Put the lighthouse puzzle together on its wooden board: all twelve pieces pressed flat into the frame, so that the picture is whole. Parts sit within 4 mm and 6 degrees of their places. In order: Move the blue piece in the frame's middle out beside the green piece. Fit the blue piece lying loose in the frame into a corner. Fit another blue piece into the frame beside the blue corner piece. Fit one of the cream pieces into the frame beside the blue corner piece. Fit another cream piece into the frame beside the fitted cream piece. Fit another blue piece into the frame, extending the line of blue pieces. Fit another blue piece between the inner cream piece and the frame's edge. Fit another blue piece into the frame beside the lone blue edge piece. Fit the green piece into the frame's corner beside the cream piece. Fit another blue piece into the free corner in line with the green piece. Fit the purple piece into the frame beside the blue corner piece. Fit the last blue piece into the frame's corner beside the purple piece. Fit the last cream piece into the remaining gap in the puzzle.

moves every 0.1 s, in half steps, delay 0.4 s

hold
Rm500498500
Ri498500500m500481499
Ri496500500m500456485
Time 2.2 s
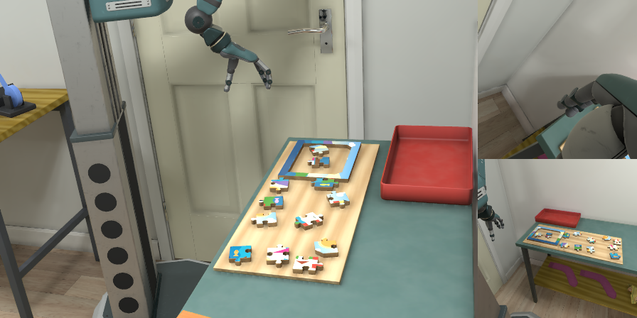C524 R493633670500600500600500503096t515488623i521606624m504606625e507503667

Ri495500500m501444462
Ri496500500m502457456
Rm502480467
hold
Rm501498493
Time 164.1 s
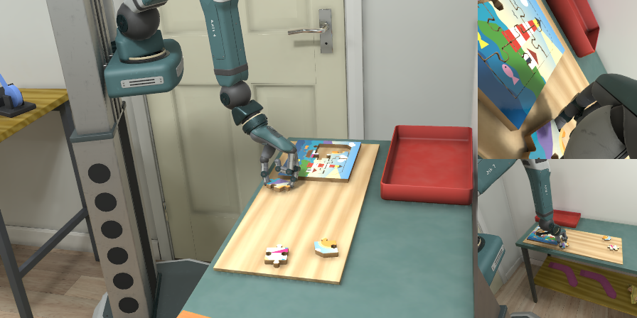C524 R508666579489595471592499461031t515514624i514576625m506543570e474528614

Rm500500504
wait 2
Rt500505500i500495500m500500501
hold
Rt500505500i500495500
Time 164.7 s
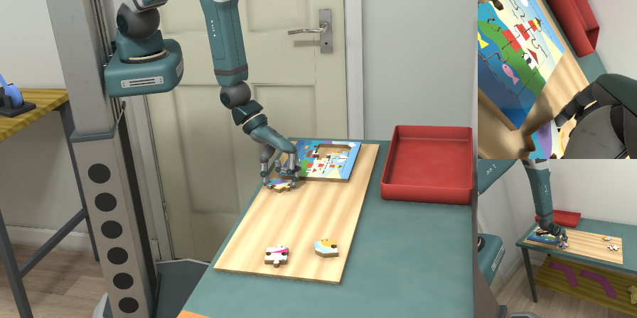C524 R508666579489595471592499461033t515513624i515580625m506543572e474528614

Rt500501500i500498500
Rt500503500i501496500m500500498
R500496500i501495499m500500497
R500492500t500504499
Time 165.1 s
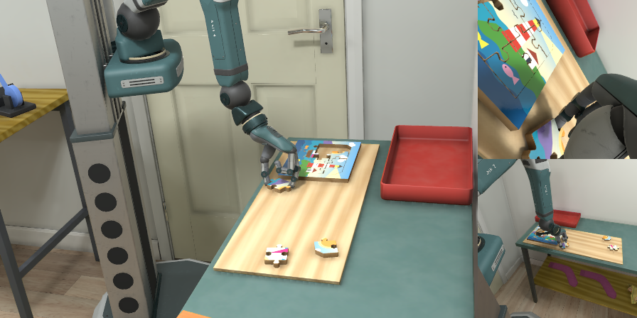C524 R508666579489595471592499461029t515516624i514577626m506543574e474528614

R500482500m500500497
R501474503
R508470513498496499500
R518474527498492499500
R537478549497486498500
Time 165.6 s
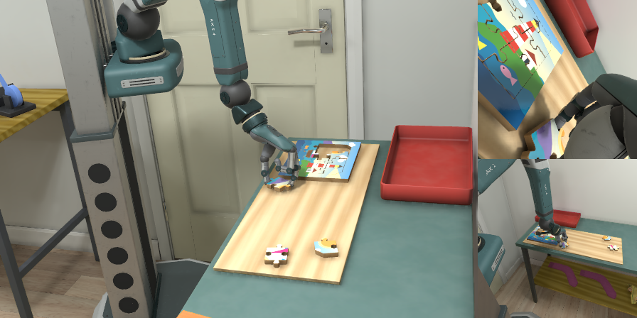C524 R508665579489595471592499461029t515516624i515576625m506543571e474528614

R551482571496480495500
R561488588496474495500
R567494594498472496500
R569500595501472498500
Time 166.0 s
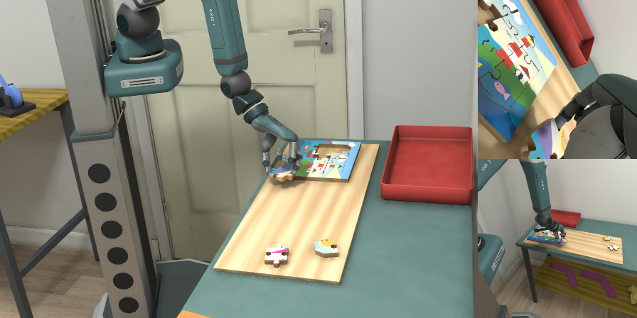C524 R510660582490595470593498463029t515516624i515576625m507543570e473523618

R570504596502472501500
R570510596503472502500
R569514595502474504500
R560518582504478505500
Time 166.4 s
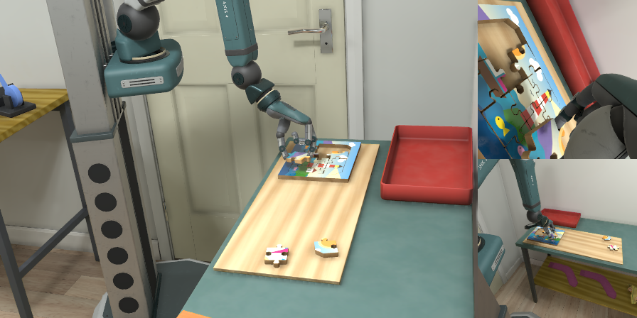C524 R523657600499594467598494482029t515516624i515576625m507543569e479521627

R549518567502482504500
R530516542503490502500t501504500
R514512522502496501500
R506504509
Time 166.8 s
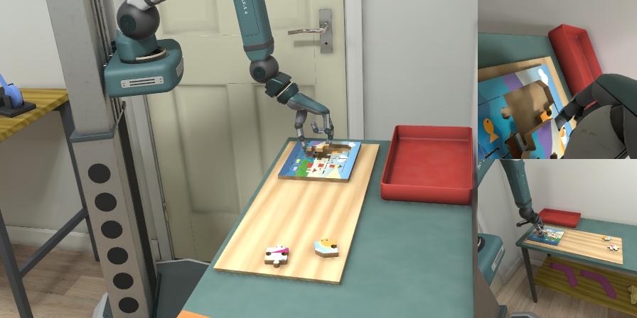C524 R535659616503595468600497498029t515516624i515576625m507543569e486523638

hold
R501500503
hold
R500500500500500500500
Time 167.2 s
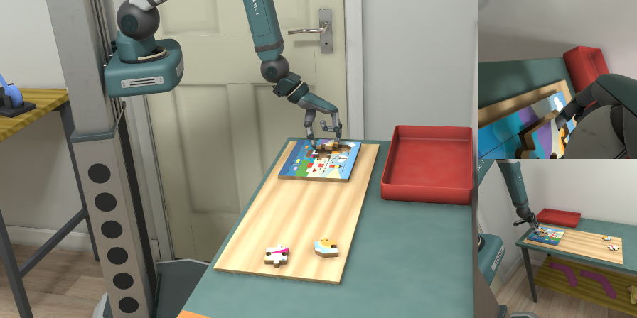C524 R542662625503595469600499507029t515516624i515576625m507543569e490526643

R500502500
R497504501
R497506501501502498500
R498506499
R500504500
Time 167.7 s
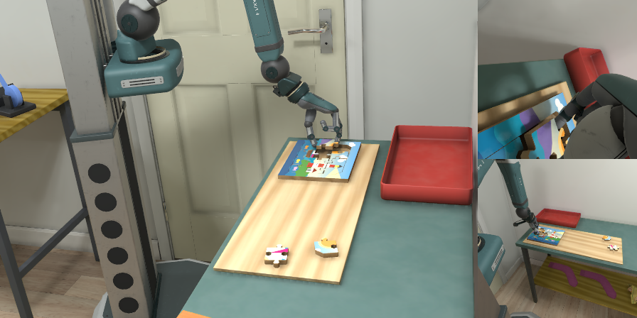C524 R543662626503595470600499507029t515516624i515576625m507543569e490526643

R500504500
hold
hold
Rt500502500i500498500
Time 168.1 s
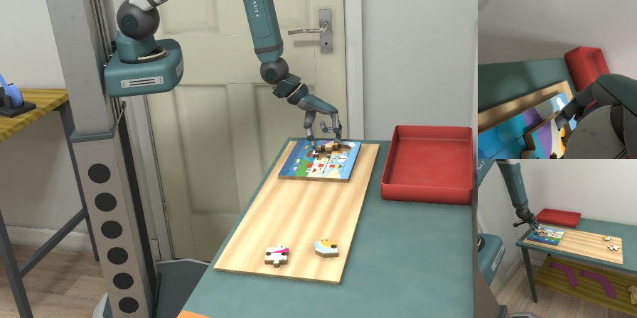C524 R542663626504595470600498506029t515516624i515576625m507543569e491527643

R500502500t499500500i500499500
R500500500500500500500t500498500i500502500
R502498501t500495500i500504500
R502492501t500489500i500511500m500500501
R502486501i500511500m500500503
R499484502t500494500i500507500m500500504
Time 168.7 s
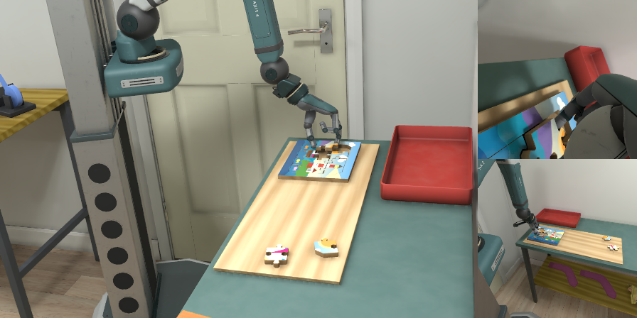C524 R542663626503595470600498506030t515515624i515577625m507543569e491527643

R500484500
R500490500
Rt500501500m500500501
hold
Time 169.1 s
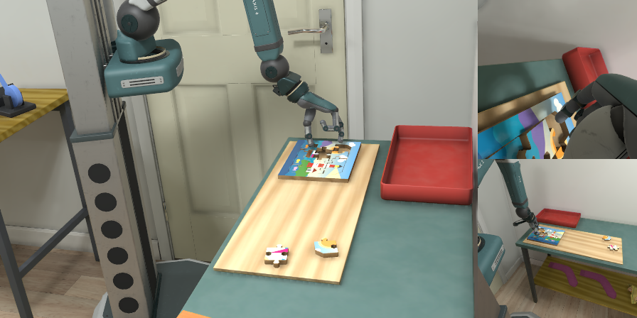C524 R542661626503595470600498506044t515506624i515587625m506543571e490526643

hold
R468494500502502508500
R440490500504504515500
R434492501504504515500
R451500501505504511500
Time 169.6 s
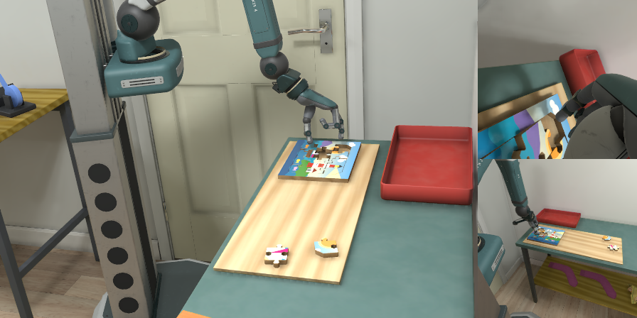C524 R542660626504595470600498506045t515506624i515588625m506543574e489524643

R474514499
R491524499
R498524499
R500518500
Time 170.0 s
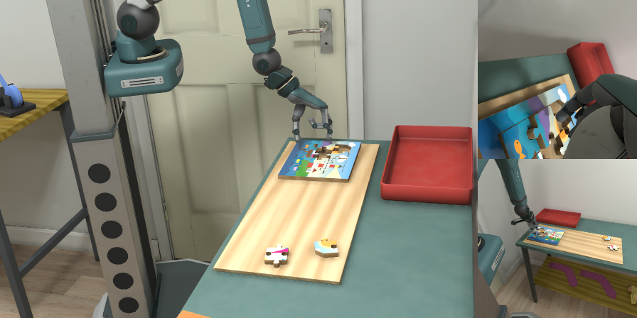C524 R533658626496596472600505504045t515506624i515588625m506543574e485520643

R498516499
R498510499501500503500
R499494497i502499500
R499482497i502499501
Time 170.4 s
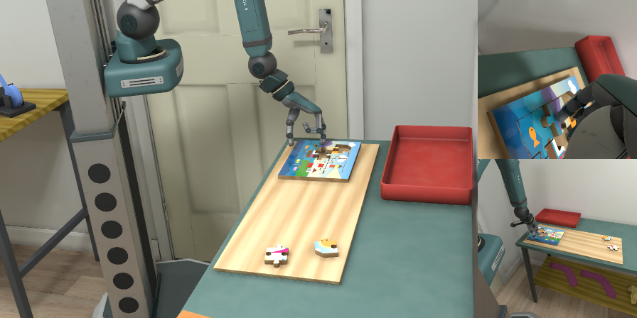C524 R530661626494596473600507503045t515506624i515588625m506543574e487522642

R501482498
hold
hold
hold
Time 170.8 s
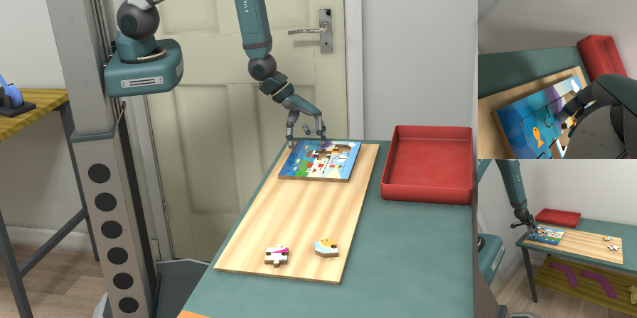C524 R529662626494596473600507503045t515506624i514588625m506543574e487522642

R500498483502508497500t500496500i499505499
R497498462503518492500
R495496429506534485500
R494496402510548478500
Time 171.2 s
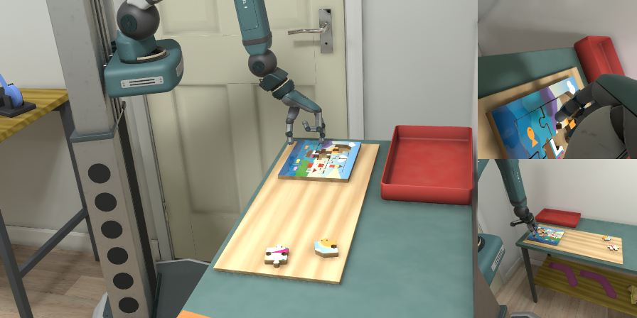C524 R530660626493596473600508503044t515506624i516587626m506543574e485521642

R494494385512554472500
R492492376510556471500
R489490374510554471500
R488490371511554469500
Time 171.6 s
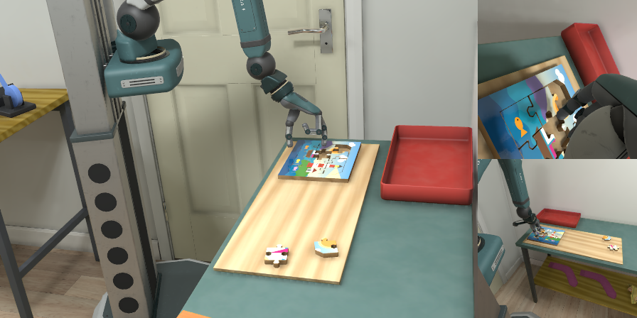C524 R529660619495597477600503491050t515503624i515592625m506543574e484521638

R488492371513552470500
R488494371512550472500
R487496373514546473500
R487498373515544474500
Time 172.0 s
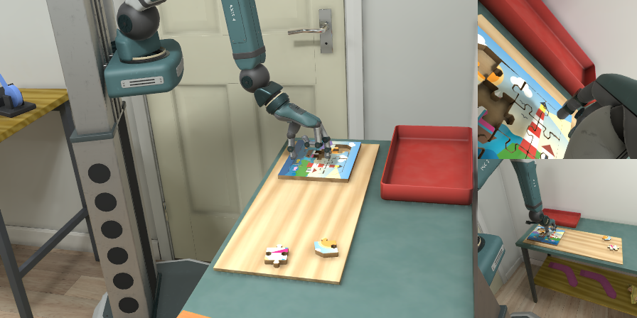C524 R529658596507599485587486453050t515502624i515592625m506543574e480524626

R490502372517544475500
R490506372517542475500
R487508373517540478500
R487510373519540479500
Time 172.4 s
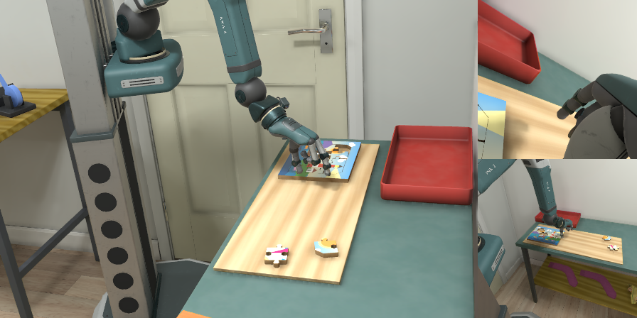C524 R528657570523597489562477425050t515502624i515592625m506543574e476529614

R489512374521540480500
R489514377521538480500
R489514381519536479500
R490512390518534481500
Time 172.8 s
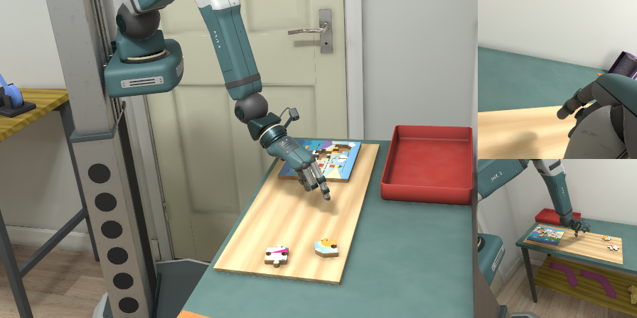C524 R527658545536593492533480408051t515502624i515592625m506543574e471536605

R491510414513526485500
R492508444507516490500
R495504472503508495500
hold
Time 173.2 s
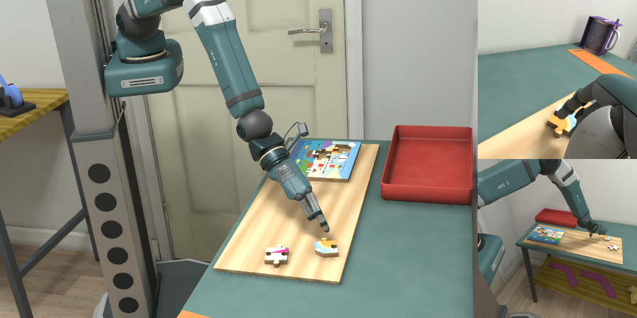C524 R525660521547588495505492400051t515502624i515592625m506543574e468547596

hold
hold
R500508500499498502500t500506500i500493500
R500518500
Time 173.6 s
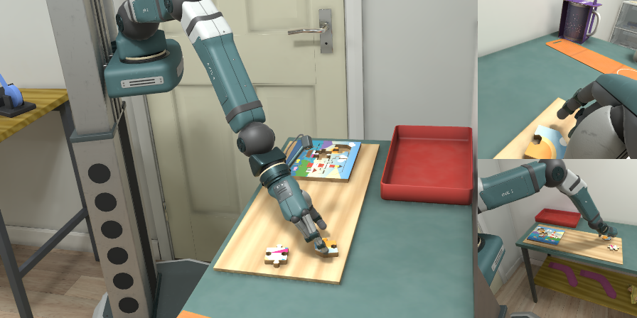C524 R525662508554584494491499400051t515502624i515592625m506543574e466555592

R502522501i500493500
R502520501t500505500i500494500
R500512500t500505500i500494500
R500504500i500494500
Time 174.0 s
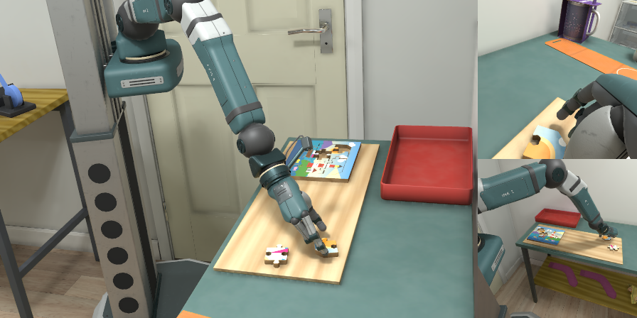C524 R524663508553585494491499400047t515505624i515589625m506543574e466556592

Rt500504500i500495500
Rt500504500i500495500
Rt500501500i500499500
Rt501502500i501498500m500500498
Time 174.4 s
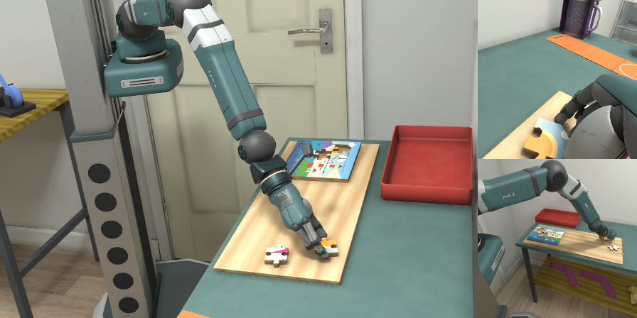C524 R525666508553585494491499400037t515510624i515581625m506543574e466559592

R498498499t501504500i501497500m500500497
R498492499t500504500
R499480502m500500497
R499474512i500496500
R500472536500496500500
R499474562500494500500
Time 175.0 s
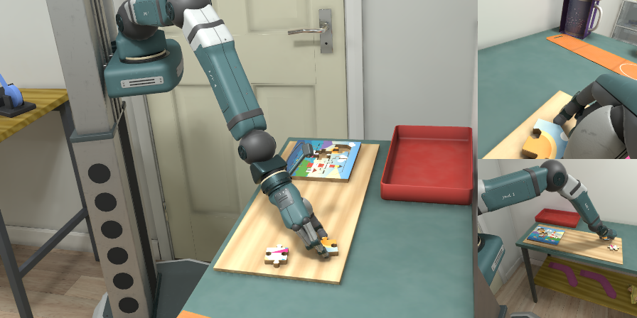C524 R525666508553585494491499400035t515511624i515579625m506543572e466559592

R497478590500492500500
R497482607500492500500
R498488617502490501500
R500494621502488501500
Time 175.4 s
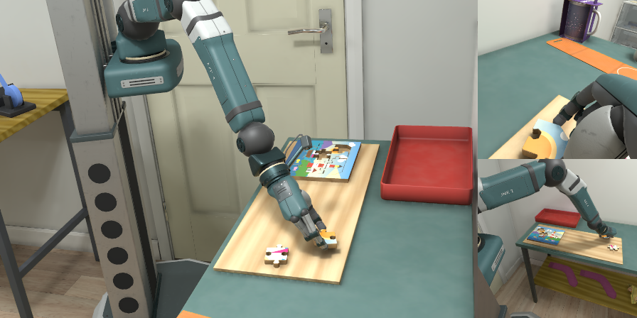C524 R524661511553585495492499400035t515511624i515578625m507543570e466553593

R500500621500488500500
R500504621500488500500
R500510621502486501500
R501516616502486501500
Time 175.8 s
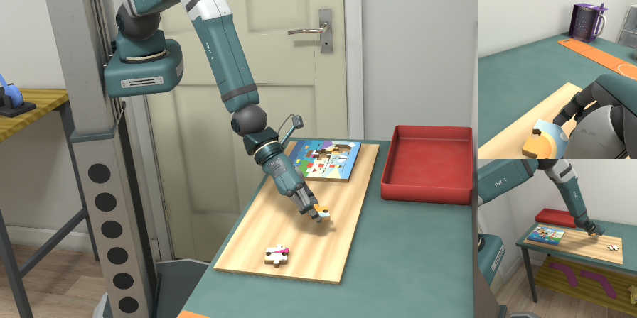C524 R523657531553585497498498400035t515511624i515578625m507543569e467540599

R503520599500488500500
R503524577501490498500
R502528547
R501528523
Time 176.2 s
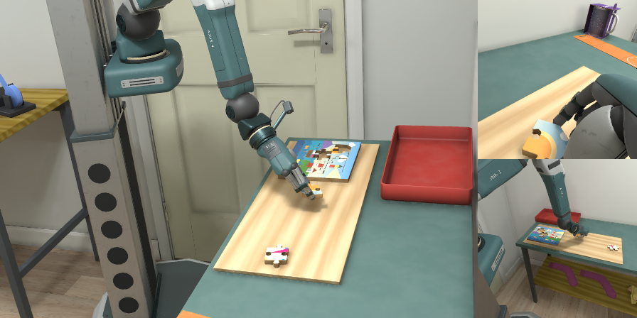C524 R522658555553585502507498400035t515511624i515578625m507543569e471533606

R503522507502498501500
R503514502501496503500
R503504499498490511500
R503498499494480523500
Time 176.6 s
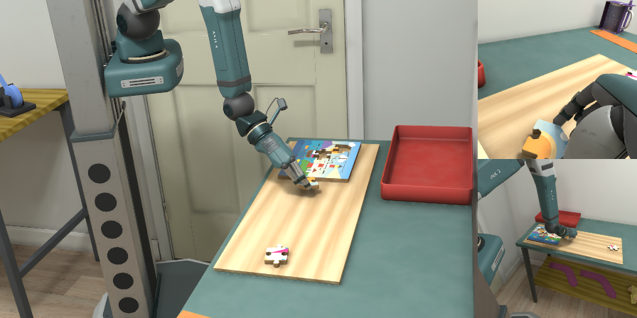C524 R522663571553584506514498401035t515511624i515578625m507543569e475534609

R507498497487460540500
R509496497481444550500
R508498498474432552500
R507498500469428549500
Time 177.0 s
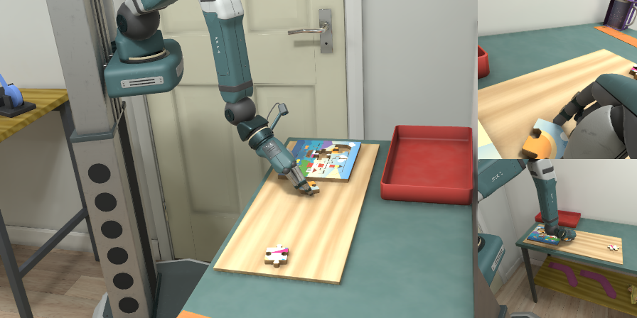C524 R523666572550586507517499401035t515511624i515578625m507543569e476536609

R505500503462424545500
R505500506459424540500
R504500508453426533500
R503502507446428526500
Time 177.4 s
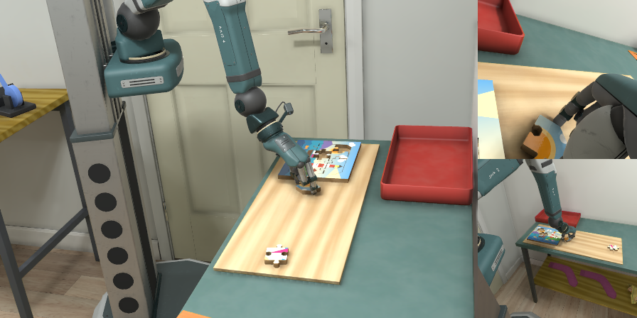C524 R523666572518598507551497414035t516511624i515578625m507543569e476532611

R500506507440432520500
R498508511438438516500
R497506508447454510500
R497504505461470505500
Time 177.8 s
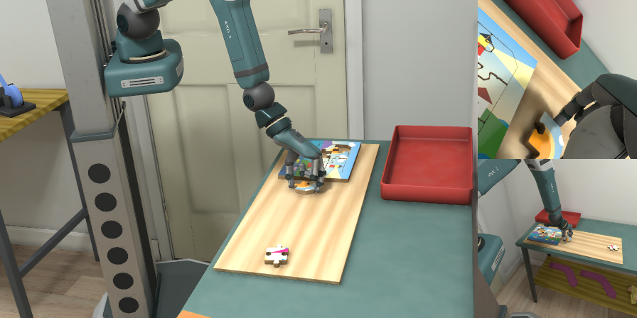C524 R523666571492598480588498452035t515511624i515578625m507543569e477532614

R498504503479486503500
hold
R500500500498500499500
hold
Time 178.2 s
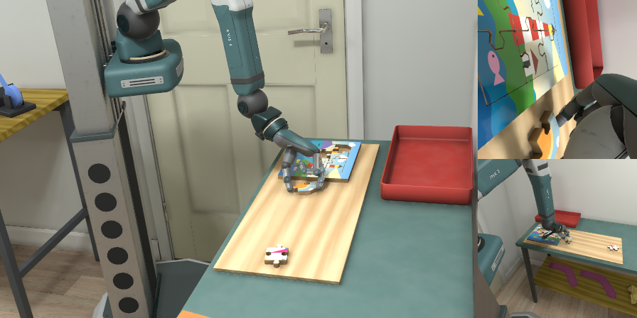C524 R523666571497580440600499494035t515511624i515578625m507543569e481536614

hold
Rt500502500i500497500
R500498500t500501500i500499500
R500494500t500499500i500501500
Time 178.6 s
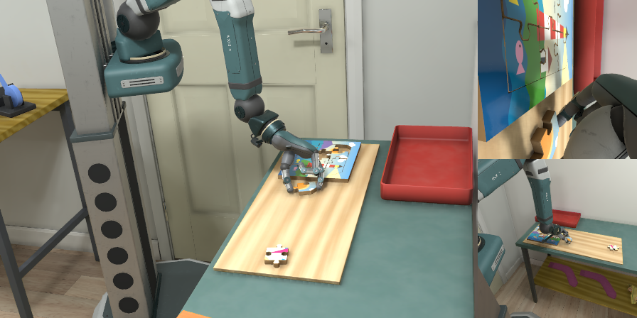C524 R523666572501574433600499500035t515511624i515578625m507543569e482538614

R500490500t500497500i500503500
R500486500503502499500t500495500i500505500
R501482498507504500500
R502480497520514499500t500499500i500504500m500500502
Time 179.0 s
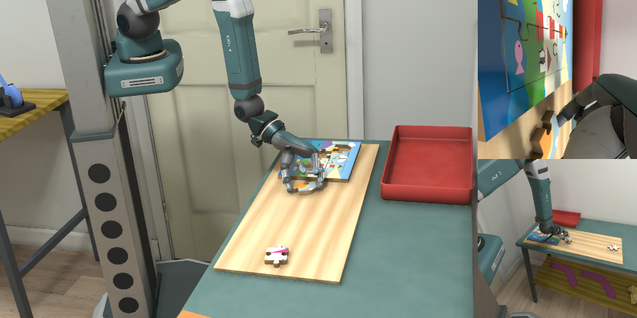C524 R523666572501574433600499500035t515511624i515579626m507543569e482538614

R502482494534526496500m500500503
R504486491547540491500m500500504
R505492489554550488500t500501500
R505496489553558483500
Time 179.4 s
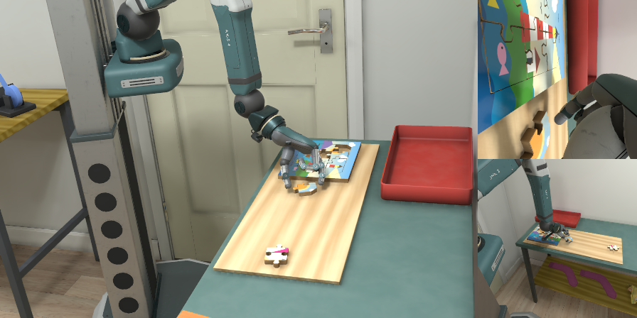C524 R523663572500576436600499498042t515506624i515583626m507543569e481535615

R502496489549562478500
R500496493544564474500m500500501
R497498493542566470500
R497500493535566466500
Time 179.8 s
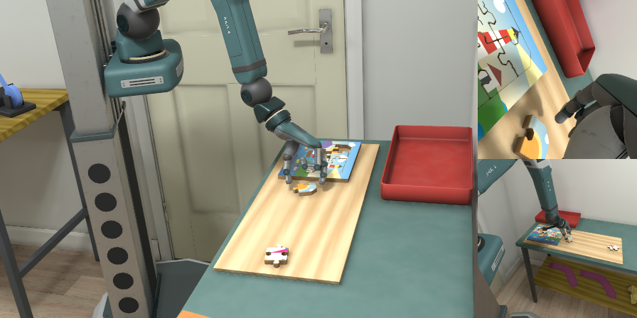C524 R523661571491594466595498468042t515508624i515585626m507543573e477529616

R495502494531566461500
R494502498528564456500
R491502499523562452500
R491504499519556450500
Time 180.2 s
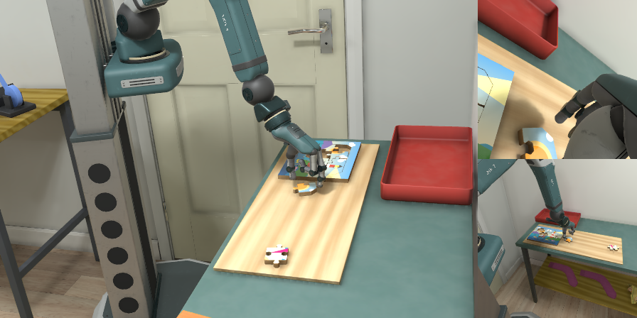C524 R524661571502600499570498428041t515508624i515585626m506543574e475528614

R493506500514548451500
R494506501510534461500
R496502502506522473500
R497500501503510485500
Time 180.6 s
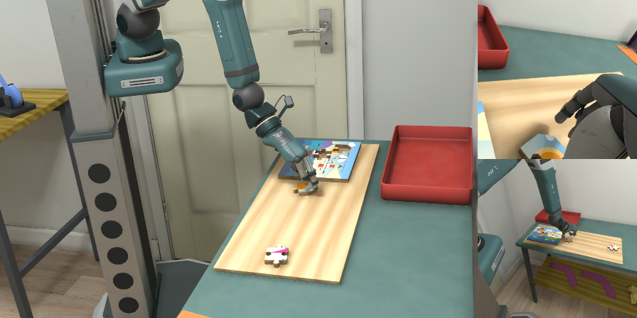C524 R524661570536593509531497405041t515508624i515585626m506543574e474530612

hold
hold
hold
R497510501501504496500t500505500i500496500
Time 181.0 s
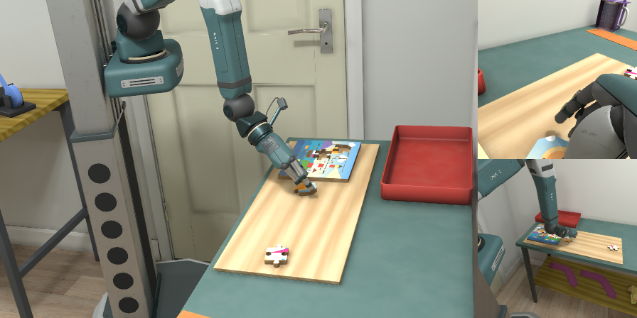C524 R523661571559581505509499400041t515508624i515585626m506543574e475535609

R496518499501508488500
R496522499i500496500
R498522499t500504500i500495500
R498514499i500495500
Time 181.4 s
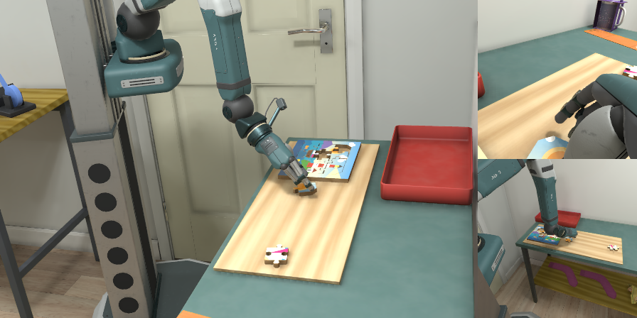C524 R524661570560580504508499400041t515508624i515585626m506543574e475535609

Rt500503500i500495500
R500500500t500504500i500494500
Rt500504500i500494500
R503498499499494509500t500504500i500494500
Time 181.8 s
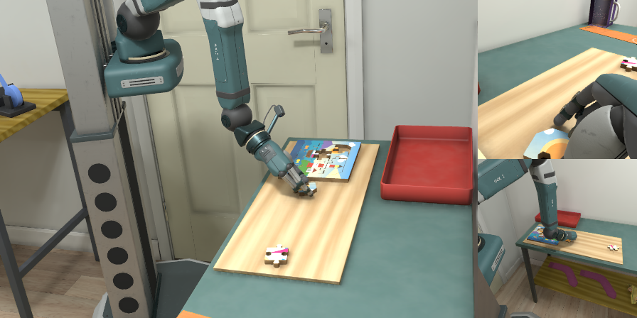C524 R523666570564577502505499400033t515513624i515579626m506543574e477540607

R504498498497484522500t500504500i500494500
R507496497493470539500t499501500i500498500
R508496498490456551500t499503499i500496499m500500498
R512496501485446555500i501497499m500500497
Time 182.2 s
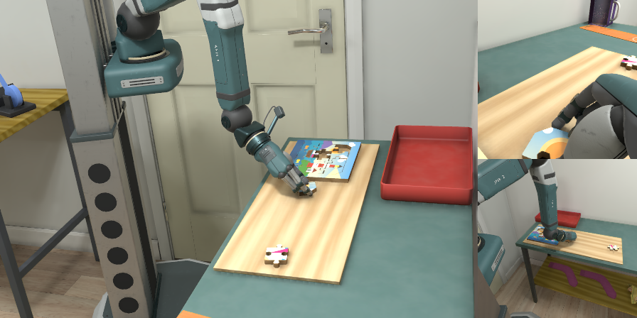C524 R523666570564577502505499400027t516516624i515573626m507543574e477541607

R511496502478438553500t498505499i501495499
R509496504475436548500m500500497
R509498504473438540500
R507500504478450529500
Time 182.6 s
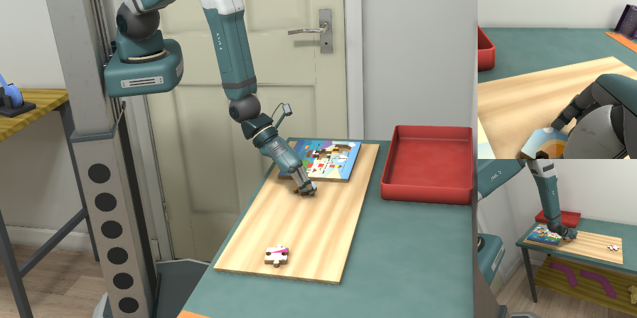C524 R523666570538592509529498404026t517517624i515571626m507543573e476535609

R504500505485466519500
R502500504492482509500
R502500501
hold
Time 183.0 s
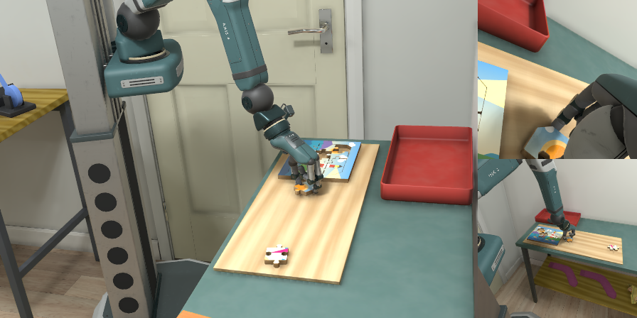C524 R524666570504600501567498426025t515517624i515571625m507543570e476532612

hold
Rt500502500i500497500
R500500500t501500500i500500501
Rt500498500i500502500
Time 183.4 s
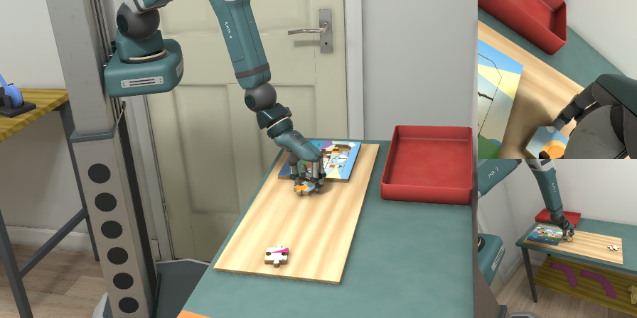C524 R524666571498600495575498434025t515517624i515571625m507543570e477532613

Rt500497500i500503500
Ri500502499
Rt500499500i500502500
Rt500502500i500503500m500500502
R500498500m500500503
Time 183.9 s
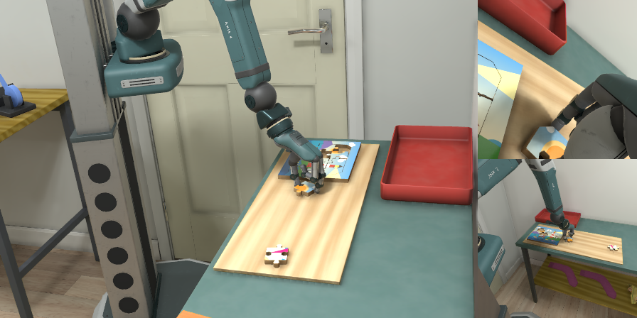C524 R524666571498600496575498434026t515517624i515572626m507543570e477532613

Rm500500503
Rm500500502
hold
Rm500500501
hold
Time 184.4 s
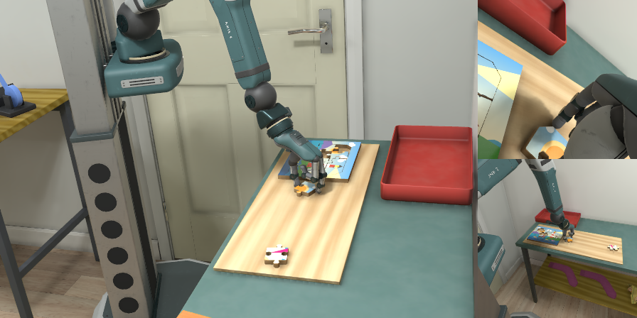C524 R524666571498600496575498434029t515516624i515577626m507543572e477532613

Rt500505500i500494499
R500502500
Ri500494500
Rt500501500i500498500
Rt500502500i501497500m500500498
Rm500500497
R498498499t500504500i501496500
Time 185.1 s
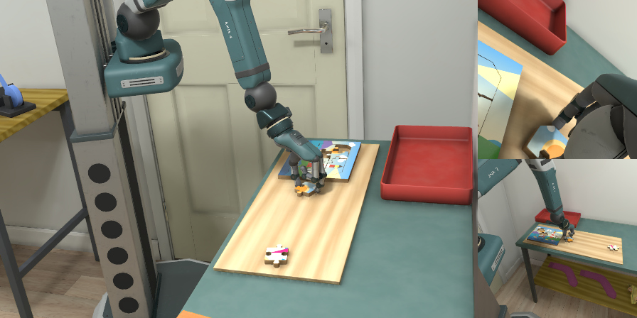C524 R524666571498600496575498434025t515519624i515574625m507543574e477532613

R500494500m500500498
R502484501
R502474504498498499500
R510468521495494494500
R522470546487490487500
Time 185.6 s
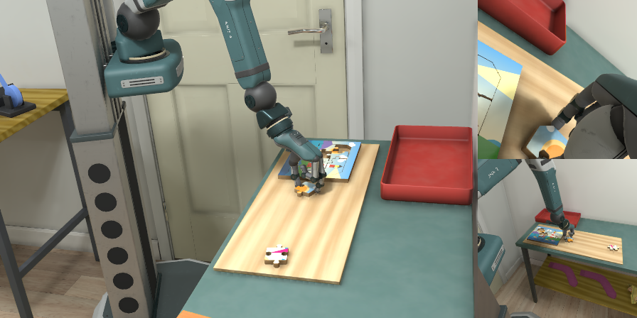C524 R524665571498600496575498434025t515519625i516573626m507543571e477532613

R537474574482482480500
R550478597480476477500
R557484611485474480500
R562492615493472488500
